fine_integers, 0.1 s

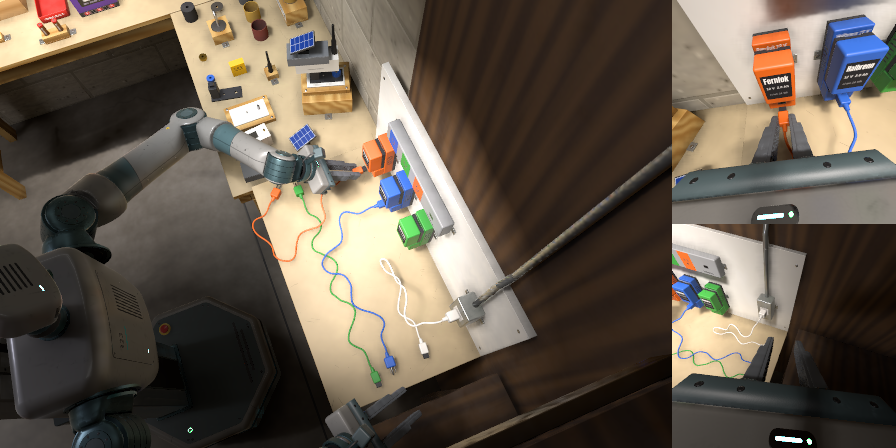R 615 -376 316, 75 16 -64, 20 -98 0, 39. L 756 236 84, 76 0 -65, 0 -100 0, 19. Base. Camera 522 -335 1278, 10 34 -93, 93 -37 -3
61498,-37642,31649,-27555,-2784,-12823,3877,75577,23615,8405,-28492,-7,-13177,1876,0,0,0

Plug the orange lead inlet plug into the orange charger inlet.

61500,-37641,31644,-27551,-2782,-12820,3877,76252,23583,8407,-28491,-4,-13173,0,-7,-3,0
